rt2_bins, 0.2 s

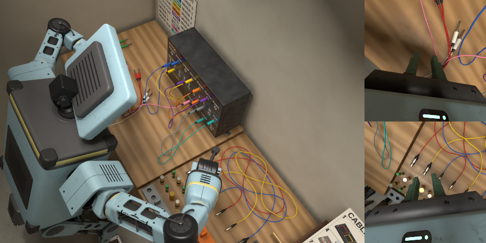R 473 -305 176, 26 27 -93, 70 -71 -1, 30. L 395 289 90, 25 19 -95, 60 -80 0, 30. Base. Camera 10 -743 1519, 32 43 -84, 84 -53 5

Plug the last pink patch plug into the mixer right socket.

0 128 128 128 128 128 128 186 127 164 128 130 127 157 186 128 128 128
